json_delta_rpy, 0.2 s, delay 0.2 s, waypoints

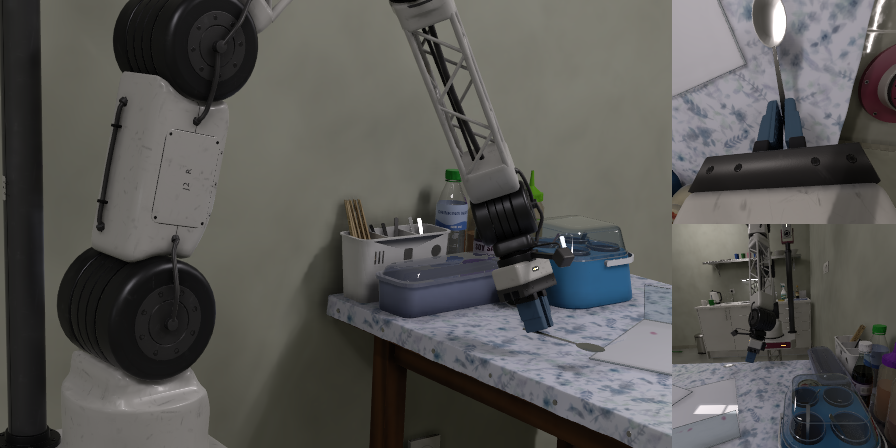R 736 3 57, 14 -37 -92, -97 -22 -6, 7. Camera -557 -1260 558, 56 80 -19, 82 -57 4

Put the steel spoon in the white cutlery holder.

{"arm": {"position": {"x": 11.6, "y": 42.6, "z": 86.5}, "rotation": {"roll": 15.7, "pitch": -7.9, "yaw": -2.0}, "grip": 0.00}}
